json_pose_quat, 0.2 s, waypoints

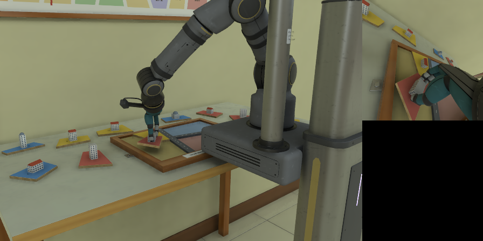R 305 275 58, 0 1 -100, 76 -65 0, 33, tips 13 16 105, 18 62 105, 3 62 105. Base. Camera -526 796 378, 76 -59 -27, -61 -79 0
{"arm": {"position": [0.305, 0.275, 0.058], "rotation": [0.002, -0.907, -0.421, -0.002], "gripper": 0.033, "thumb": [0.013, 0.016, 0.105], "index": [0.018, 0.062, 0.105], "middle": [0.003, 0.062, 0.105]}, "base": [0.000, 0.000, 0.000]}

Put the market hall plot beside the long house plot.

{"arm": {"position": [0.305, 0.230, 0.058], "rotation": [-0.001, -0.946, -0.324, 0.002], "gripper": 0.018, "thumb": [0.013, 0.021, 0.104], "index": [0.018, 0.059, 0.105], "middle": [0.003, 0.061, 0.105]}}
